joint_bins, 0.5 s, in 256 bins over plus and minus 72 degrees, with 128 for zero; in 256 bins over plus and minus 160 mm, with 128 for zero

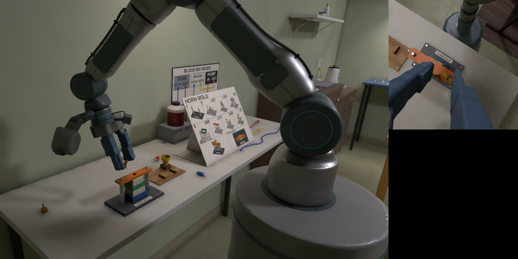R joints -34 41 97 -4 60 7, 455 263 148, -24 -22 -95, -49 87 -8, 38. Torso joints 251. Base. Camera -284 595 542, 73 -60 -33, -62 -78 5

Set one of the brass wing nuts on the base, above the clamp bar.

126 130 129 128 125 130 79 128 128 128 128
